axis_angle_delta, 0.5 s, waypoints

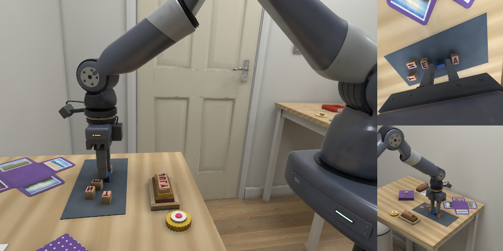R 573 -218 34, -1 0 -100, -13 -99 0, 30. Camera 540 346 322, -28 -91 -30, -96 27 6

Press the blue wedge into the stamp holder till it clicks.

position: 0.1 0.0 -1.0; rotation: -0.37 -0.89 -0.25 0.1
